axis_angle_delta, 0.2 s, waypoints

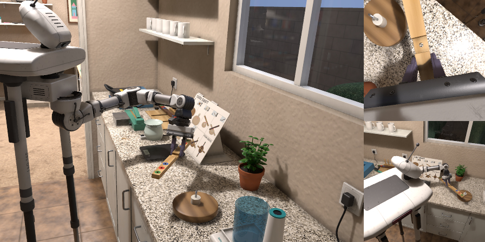R 733 38 1031, -4 -39 -92, -99 10 0, 29. Base. Camera 1019 -1226 1626, -20 92 -33, 97 22 4

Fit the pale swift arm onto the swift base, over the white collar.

position: 0.0 0.1 0.1; rotation: -0.09 -0.61 0.78 0.6; gripper: 0.0
base: 0.0 -1.7 -2.3
